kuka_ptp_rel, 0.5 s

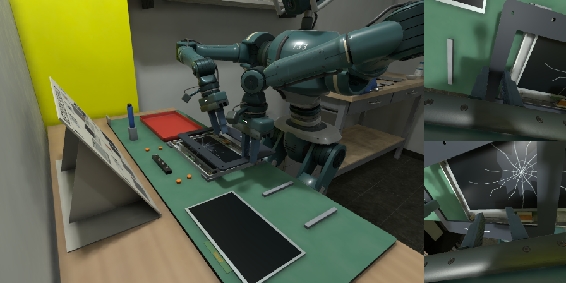R joints 92 27 -96 105 -79 64 -105, 398 12 89, -9 38 -92, -2 -93 -38, 37. L joints 116 42 -125 113 -78 67 -117, 419 186 77, 0 0 -100, 1 -100 0, 23. Torso joints 387. Base. Camera 834 639 392, -49 -77 -41, -84 53 2

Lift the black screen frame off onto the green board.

R: PTP_REL {A1 5.15, A2 -3.72, A3 -3.14, A4 0.55, A5 7.24, A6 15.79, A7 4.24}
R: GRIP(43.2)
L: PTP_REL {A1 -1.98, A2 21.79, A3 2.07, A4 1.94, A5 -7.28, A6 7.98, A7 -15.10}
L: GRIP(0.3)
SET_torso({t1 0.8})
